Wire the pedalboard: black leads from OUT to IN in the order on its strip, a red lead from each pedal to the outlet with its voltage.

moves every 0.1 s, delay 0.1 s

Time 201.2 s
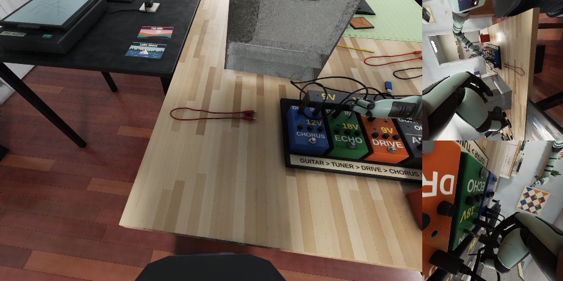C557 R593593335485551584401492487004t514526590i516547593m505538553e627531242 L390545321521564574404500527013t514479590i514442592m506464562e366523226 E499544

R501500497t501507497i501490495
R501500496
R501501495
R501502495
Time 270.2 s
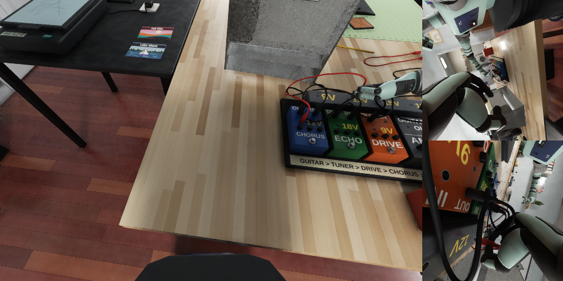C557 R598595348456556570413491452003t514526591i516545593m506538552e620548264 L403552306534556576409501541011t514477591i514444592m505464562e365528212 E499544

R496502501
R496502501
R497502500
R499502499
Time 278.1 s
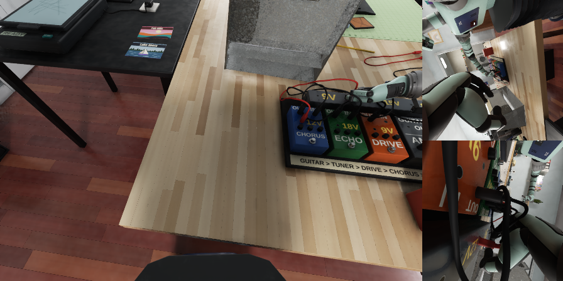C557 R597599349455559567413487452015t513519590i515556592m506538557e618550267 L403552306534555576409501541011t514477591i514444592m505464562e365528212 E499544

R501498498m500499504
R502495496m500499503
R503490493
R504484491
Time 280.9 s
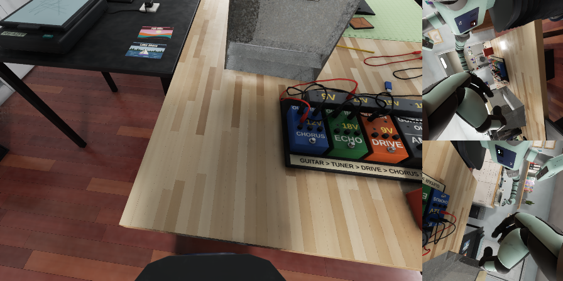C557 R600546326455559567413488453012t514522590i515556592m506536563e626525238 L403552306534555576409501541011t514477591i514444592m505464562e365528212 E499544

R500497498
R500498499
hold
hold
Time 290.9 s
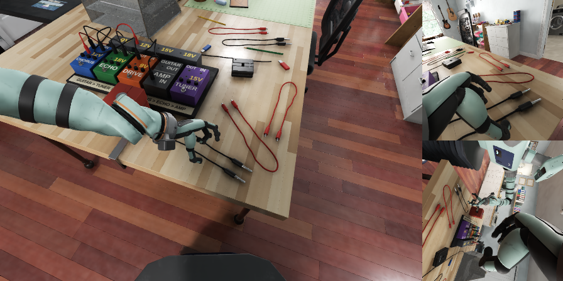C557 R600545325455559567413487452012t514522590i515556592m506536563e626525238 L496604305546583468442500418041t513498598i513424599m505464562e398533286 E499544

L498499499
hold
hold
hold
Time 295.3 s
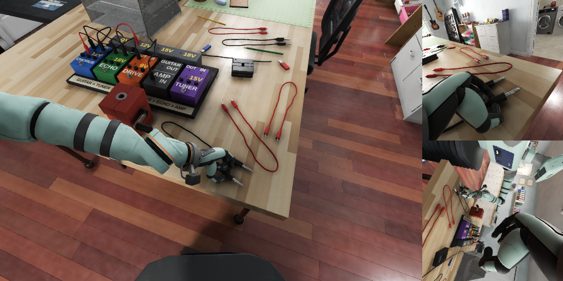C557 R600545325455559567413487452012t514522590i515556592m506536563e626525237 L508617294543583464436500423003t514473589i516451590m505463555e406552291 E499544

L499465498m500499498
L499457498
L499453499
L499452499
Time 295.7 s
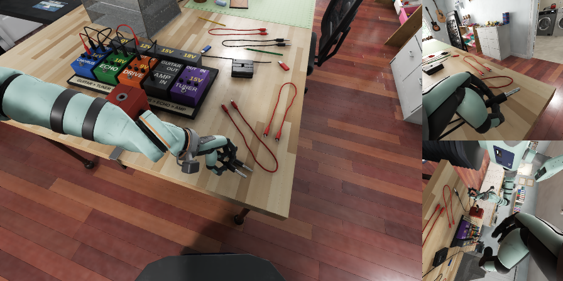C557 R600545325455559567413487452012t514522590i515556592m506536563e626525238 L508600294543583464436500423004t514473590i515452591m505462553e406535291 E499544

L499453499e505445489
L500456498500500500500
L500467498
L499478499
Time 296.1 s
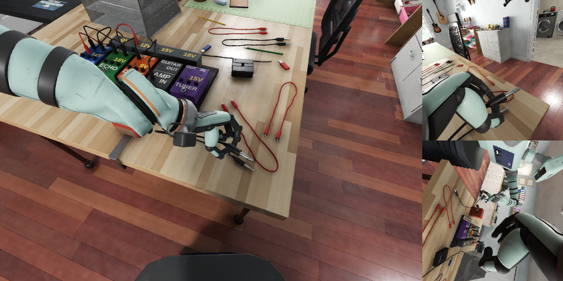C557 R600545325455559567413487452012t514522590i515556592m506536563e626525238 L508583294543583464436500423004t514473590i515452591m505462553e407518286 E499544

L499489499
hold
hold
hold
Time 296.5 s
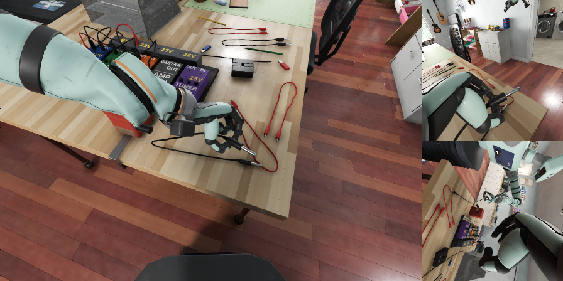C557 R600545325455559567413487452012t514522590i515556592m506536563e626525238 L508580294543583464436500423004t514473590i515452591m505462553e408511283 E499544

hold
hold
hold
L499499498
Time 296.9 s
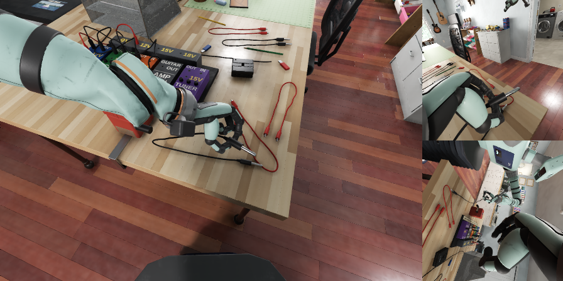C557 R600545325455559567413487452012t514522590i515556592m506536563e626525238 L508580294543583464436500423004t514473590i515452591m505462553e408511283 E499544

hold
hold
L498498503502501502500
L496497509505501504500
L494496518509502506500
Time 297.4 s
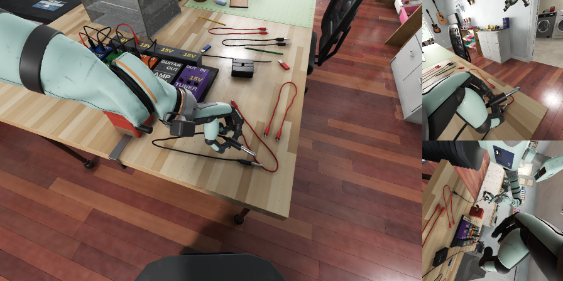C557 R600545325455559567413487452012t514522590i515556592m506536563e626525238 L507580295542584465435500424004t514473590i515452591m505462553e409509283 E499544

L491495526512503509500
L488494534516504512500t502493498e519477492
L487492540519505514500t502492497i502508496e513488496
L485493543520506515500t502490496i502510495
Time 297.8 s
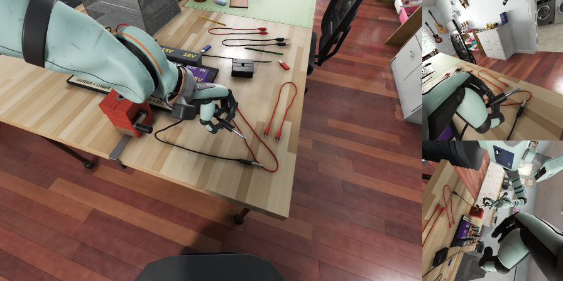C557 R600545325455559567413487452012t514522590i515556592m506536563e626525238 L503578309526595482431506428004t515473590i515452591m505462553e416499279 E499544

L485493543520506515500t502489495i502511494
L485493543520505515500t502487494i502512492
L485493543520505516500t502486493i502513491
L485493543520505515500e515500505
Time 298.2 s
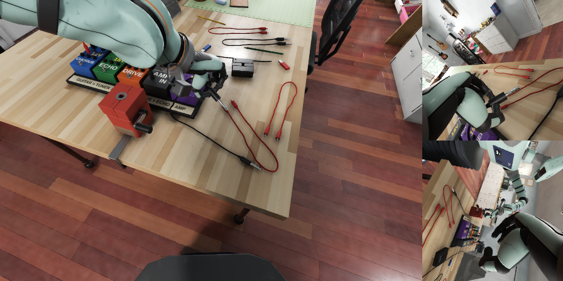C558 R600545325455559567413487452012t514522590i515556592m506536563e626525237 L497576327507600506424509436003t515473590i515452591m505462553e419498279 E499544

L485493543521505515500i503513492
L485494543521505515500
L485495543521505515500
L485495543521506515500
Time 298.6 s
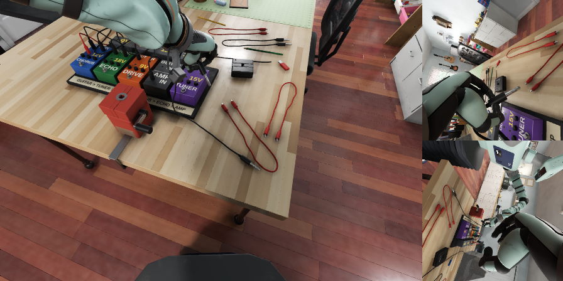C557 R600545325455559567413487452012t514522590i515556592m506536563e626525238 L490574348486592535417508445003t515472589i515452591m505462553e424499282 E499544

L485495543520506515500
L485496543520505515500
L485498541520505514500
L487503535517505512500
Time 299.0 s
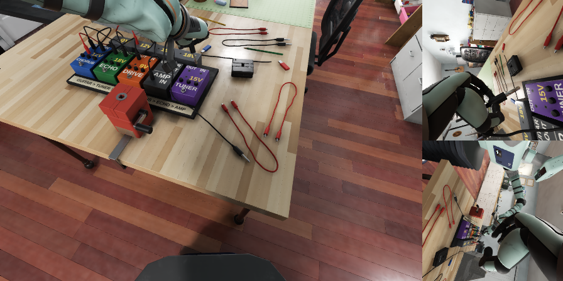C557 R600545325455559567413487452012t514522590i515556592m506536563e626525237 L483572368471573562411504454003t515472589i515452591m505462553e426505286 E499544

L489508528514504510500
L493512518510503506500
L496515510506501503500e501521508
L497512504t502488495i503512493m500500499
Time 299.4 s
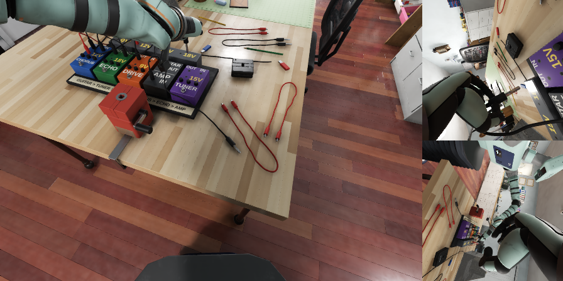C557 R600545325455559567413487452012t514522590i515556592m506536563e626525237 L479574382466554577408499460003t515472589i515452591m505462553e426516292 E499544

L499508500t501493498i501508496
L499504498501501500500t501495499i501506497
hold
hold
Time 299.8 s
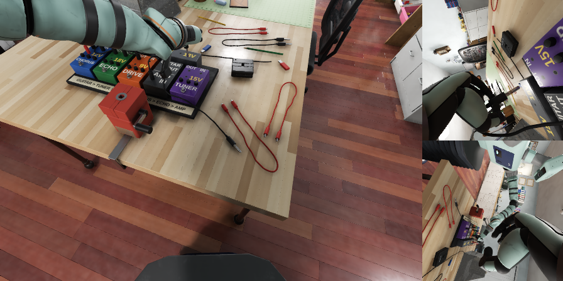C557 R600545325455559567413487452012t514522590i515556592m506536563e626525237 L478579383466551579408499461004t515473590i515452591m505462552e425520293 E499544

Lt501494497
hold
hold
L499498499
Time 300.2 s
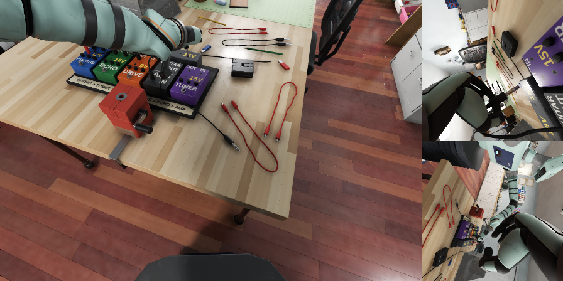C557 R600545325455559567413487452012t514522590i515556592m506536563e626525237 L478579383466551579408499461004t515474590i515452591m505462552e426520293 E499544

L499497499
hold
hold
hold
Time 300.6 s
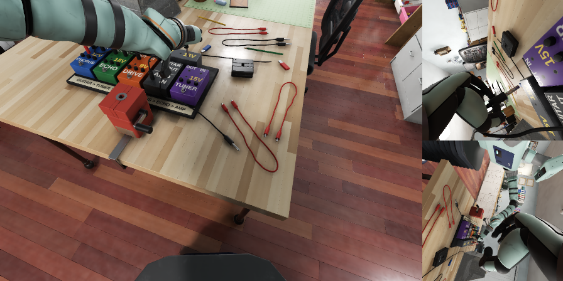C557 R600545325455559567413487452012t514522590i515556592m506536563e626525237 L478579383466551579408499461004t515474590i515452591m505462552e426520293 E499544

L499503499499500501500
L498507499499500502500
L498513498499500503500
L498517498498500503500
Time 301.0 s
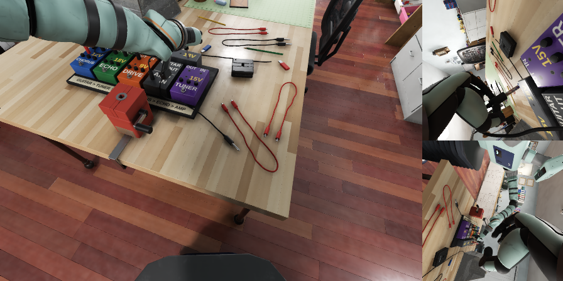C557 R600545325455559567413487452012t514522590i515556592m506536563e626525237 L478581383465551578408496461004t515474590i515452591m505462552e427522294 E499544

L498516499
L498514499500499501500
L498510498
L499505498500500500500
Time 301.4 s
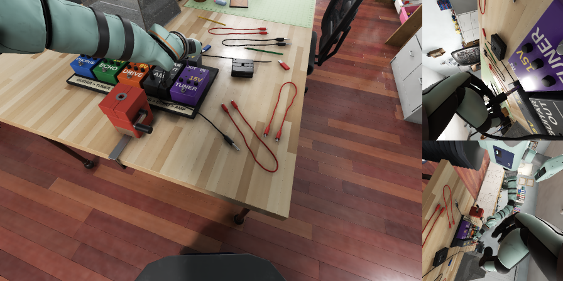C557 R600545325455559567413487452012t514522590i515556592m506536563e626525237 L478588383463551577408493460004t515474590i515452591m505462552e428525295 E499544

hold
hold
hold
L500502500
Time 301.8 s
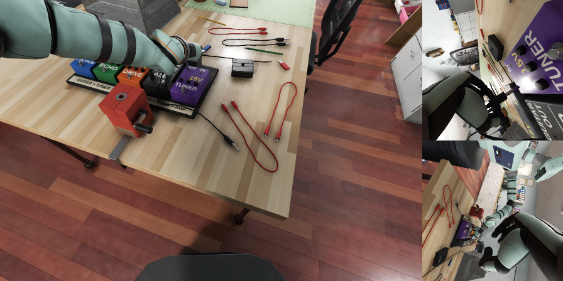C557 R600545325455559567413487452012t514522590i515556592m506536563e626525237 L478590383463552577409493460004t515474590i515452591m505462552e427526295 E499544

L501505501
L501504501
L500502502
L499502503
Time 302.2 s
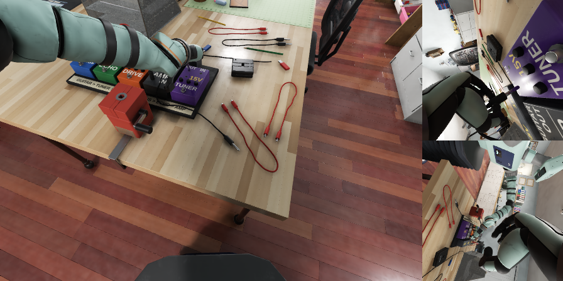C557 R600545325455559567413487452012t514522590i515556592m506536563e626525237 L478592384463552577408493460004t515474590i515452591m505462552e429529296 E499544

L499502503
L500501502
L500501499
L499500497
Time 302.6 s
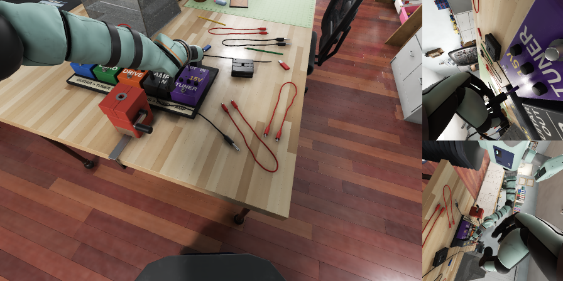C557 R600545325455559567413487452012t514522590i515556592m506536563e626525237 L479593385463552577408493460004t515474590i515452591m505462552e430530296 E499544

L499500496
L500501496
L500502496
L500501496
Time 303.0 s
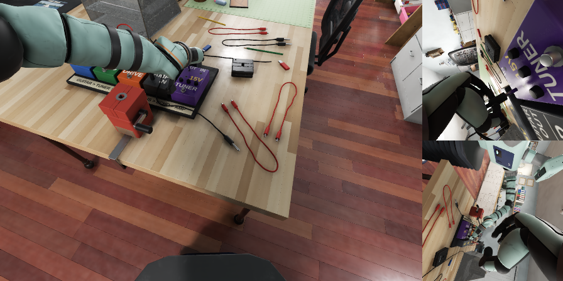C557 R600545325455559567413487452012t514522590i515556592m506536563e626525237 L479594384463551577409493460004t515474590i515452591m505462552e429531296 E499544

Lt499494498i501507496
hold
hold
L499502499t501490496i502510494m500500501
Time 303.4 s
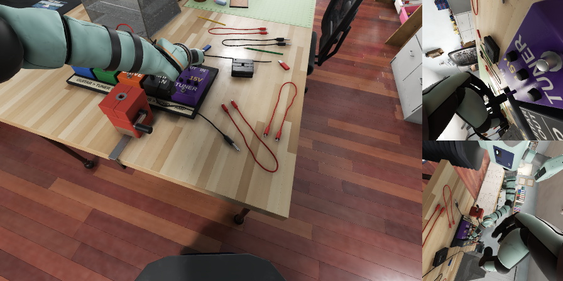C557 R600545325455559567413487452012t514522590i515556592m506536563e626525237 L479595384463552577408493460004t515474590i515452591m505462552e429531296 E499544

L499507499t501488494i502511492
L499509498t502487494i503513492e505508502
L498511498t503485493i503515490
L498511499t503482491i502518487
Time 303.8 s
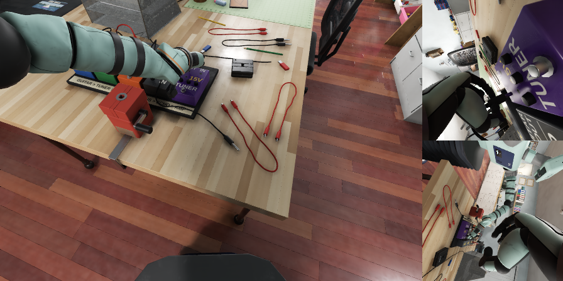C557 R600545325455559567413487452012t514522590i515556592m506536563e626525238 L479598384463551577408493460003t514473590i516452591m505462553e429533297 E499544

L498510499t504480489i505519485
L498511499t505478488i505521483
L498511499t506476486i506523481
L498511499t507475484
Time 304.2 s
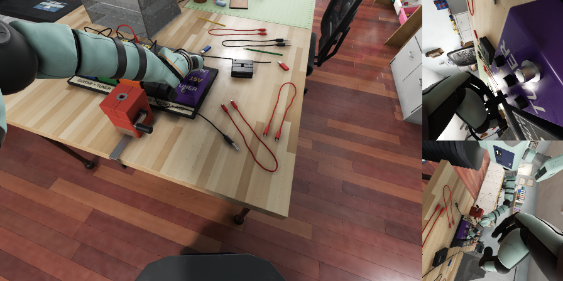C557 R600545325455559567413487452012t514522590i515556592m506536563e626525239 L479600385463551577409494460003t512472589i515452591m505462553e429536298 E499544

L498509499
hold
L498505499
hold
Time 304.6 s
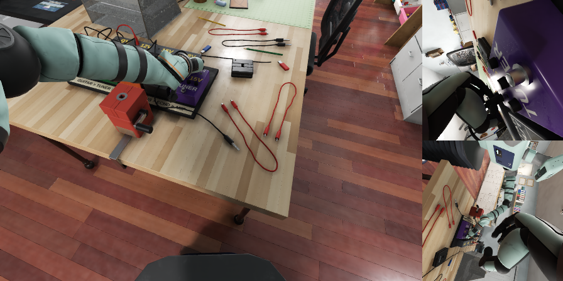C557 R600545325455559567413487452012t514522590i515556592m506536563e626525239 L479602385463551577408494460002t512471589i515451592m505462553e429537298 E499544

hold
L499503499
L500502498
L500499498
L500497498
L500496498
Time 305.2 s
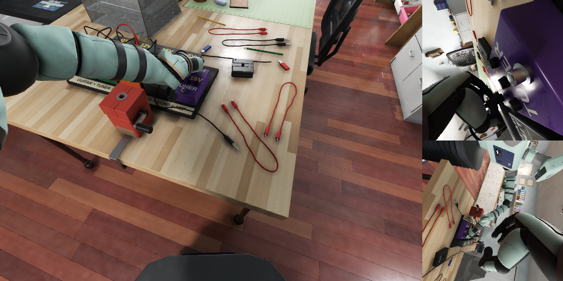C557 R600545325455559567413487452012t514522590i515556592m506536563e626525238 L479601384463552577408494460002t513471589i515451592m505462553e429536297 E499544

L500496498
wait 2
Lt502487493i503514491
Lt499500500i500501500
Lt500501500i500499500
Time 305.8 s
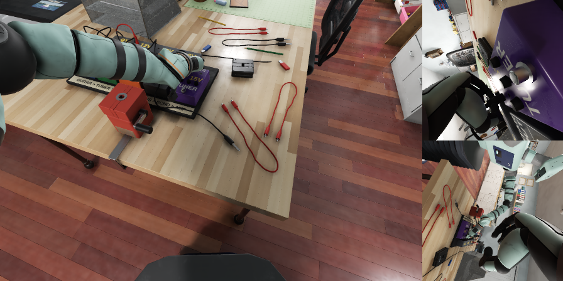C557 R600545325455559567413487452012t514522590i515556592m506536563e626525237 L479601384463552577408493460003t513472590i515451592m505462553e429535297 E499544

Lt500501500i500498500
Lt500502499i500498499
Lt500502499i500498499
Lt500507500i499492499m500501503
Lt500507501i499493500m500501506
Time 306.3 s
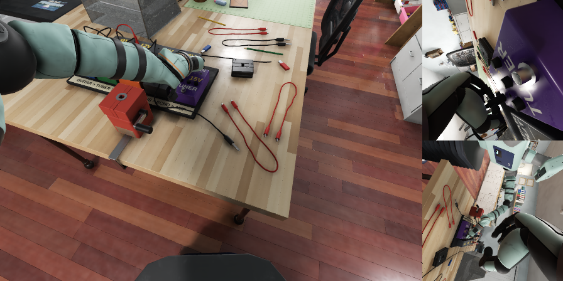C557 R600545325455559567413487452012t514522590i515556592m506536563e626525237 L479600384463551577408493460008t513476589i515448592m505462553e429535297 E499544

Lt500504501i499496500m500501506
Lt501499500m500500505
L499497498t501498500m500500504
L500495496
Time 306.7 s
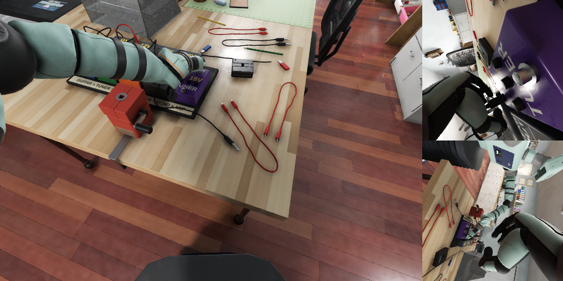C557 R600545325455559567413487452012t514522590i515556592m506536563e626525237 L479600384463552577408493460014t514480590i514443592m505463560e429535297 E499544

L502491493
L503485490
L503477490
L503470492e503476495
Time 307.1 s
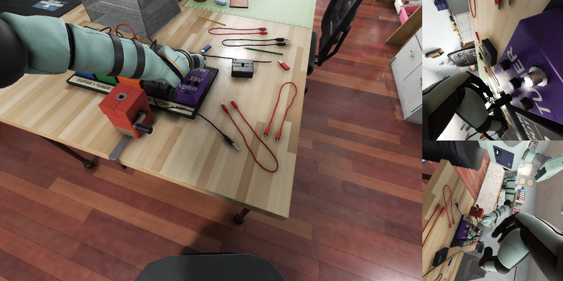C557 R600545325455559567413487452012t514522590i515556592m506536563e626525237 L480597382463551577408493460014t514479590i514443592m505464562e428532297 E499544

L502466493e504472493
L503464491
L505466486
L507471481
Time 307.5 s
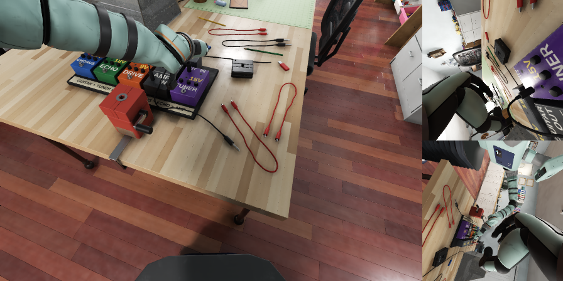C557 R600545325455559567413487452012t514522590i515556592m506536563e626525238 L482583379463551577408493460014t514479590i514443592m505463562e429520294 E499544

L507478481
L506485485
L503491491
hold
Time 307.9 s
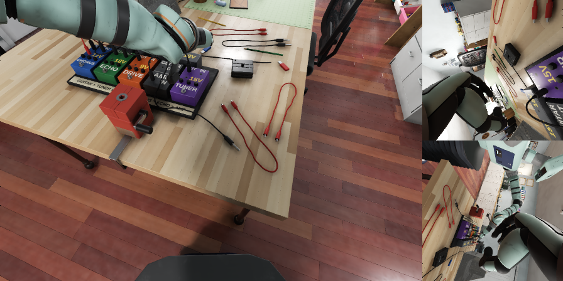C557 R600545325455559567413487452012t514522590i515556592m506536563e626525238 L485574372463551577408493460014t514479590i514443592m505463562e428512290 E499544

hold
L499499499
hold
L497497497500501499500
L493494496500501497500
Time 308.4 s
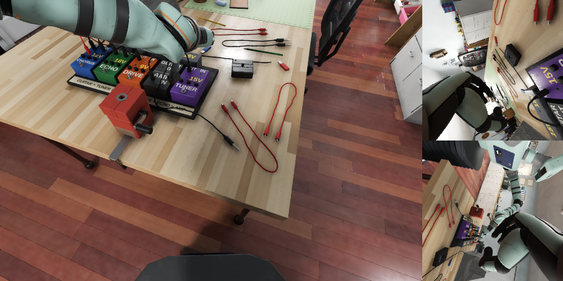C557 R600545325455559567413487452012t514522590i515556592m506536563e626525238 L485573371463552577408493460014t514479590i514443592m505463562e428511290 E499544

L485490492500503492500
L476485488500505487500
L467480484500506484500e445505482
L460476480500507481500e436510473
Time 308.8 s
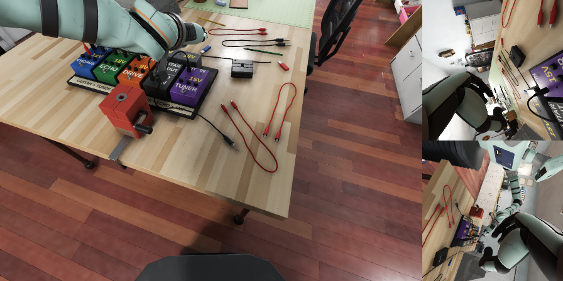C557 R600545325455559567413487452012t514522590i515556592m506536563e626525238 L478568367475556579406507465014t514479590i514443592m505463562e409512285 E499544

L456475477501509480500e435517467
L454476477502509482500e440521462
L453477477502509484500
L454479477502510487500
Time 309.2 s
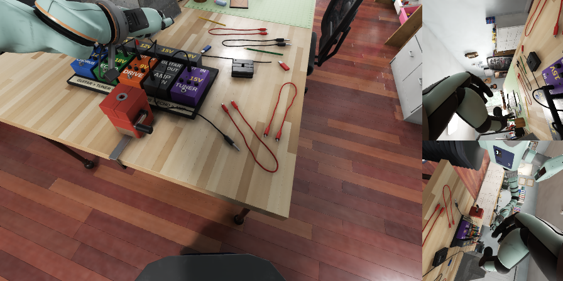C557 R600545325455559567413487452012t514522590i515556592m506536563e626525238 L463559359498559581408530476014t514479590i514443592m505463562e388517273 E499544

L454481477502510490500
L454483477502509493500
L454484476502509496500
L454486476503509498500
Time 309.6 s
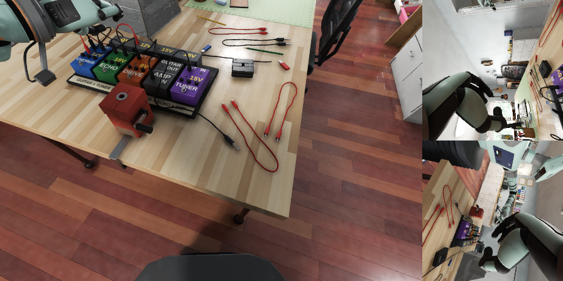C557 R600545325455559567413487452012t514522590i515556592m506536563e626525238 L444551349518555581411545490014t514479590i514443592m505463562e372525253 E499544

L453488476503510502500
L452490476502510505500
L451491475502510509500
L451493474502510512500
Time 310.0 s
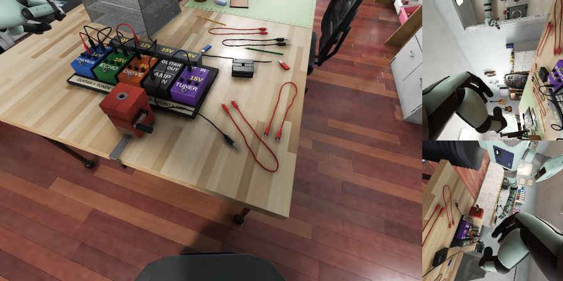C557 R600545325455559567413487452012t514522590i515556592m506536563e626525238 L421546337529553580409541506014t514479590i514443592m505463562e366525234 E499544

L451495475500511516500
L453497476499510519500
L458499478499509519500
L465499481499508517500
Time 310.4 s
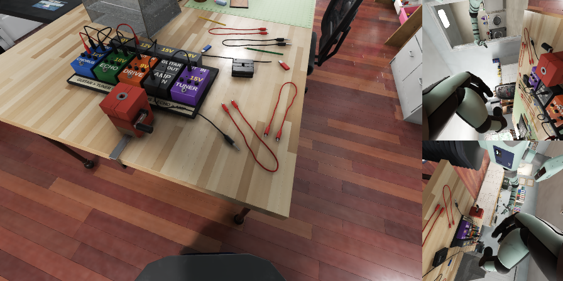C557 R600545325455559567413487452012t514522590i515556592m506536563e626525238 L403544328528558577404521519014t514479590i514443592m505463562e366523228 E499544

L474500486499505514500
L483500491499503509500
L491499495499502505500
hold
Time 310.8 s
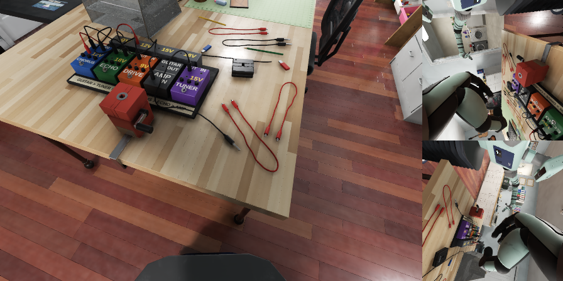C557 R600545325455559567413487452012t514522590i515556592m506536563e626525238 L390545322522564574404501528014t514479590i514443592m505463562e366523226 E499544

hold
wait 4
L501499499
hold
hold
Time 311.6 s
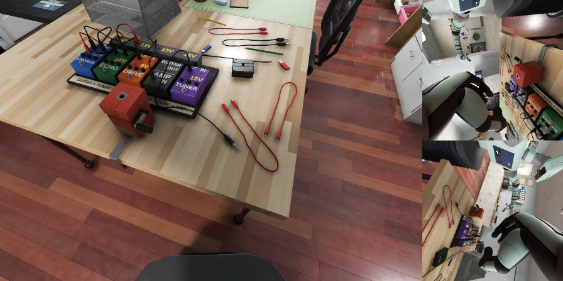C557 R600545325455559567413487452012t514522590i515556592m506536563e626525238 L390545321522564573404500528014t514479590i514443592m505463562e366523226 E499544

hold
B502504500
B507514500
B514528500
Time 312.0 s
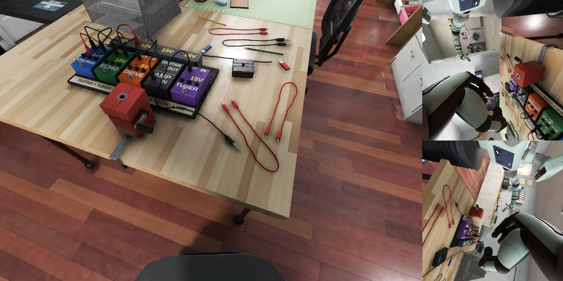C557 R600545325454558567413487452012t514522590i515556592m506536563e624525239 L390544322521564574404500528014t514479590i514443592m505463562e364523227 E499544

B520540500
B522545501
B521544501
B517536500
